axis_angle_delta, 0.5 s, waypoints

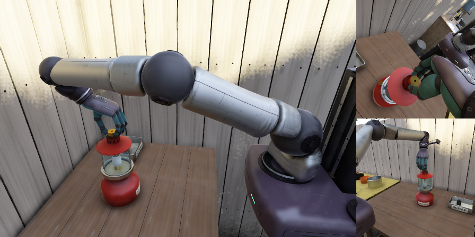R 581 -103 1096, 0 -1 -100, -95 -31 0, 22, tips 16 30 124, 21 67 125, 4 67 125, -13 62 121, -28 64 109. Base. Camera 311 483 1457, 8 -88 -46, -100 -9 1

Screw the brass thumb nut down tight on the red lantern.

position: -0.1 0.0 0.0; rotation: 0.07 0.04 -1.00 4.4; gripper: 0.6; thumb: 0.1 1.3 -0.4; index: -0.1 -0.9 -0.3; middle: -0.1 -0.5 -0.2; ring: 0.0 0.0 0.0; little: 0.0 0.0 0.0
base: 0.0 0.0 0.0
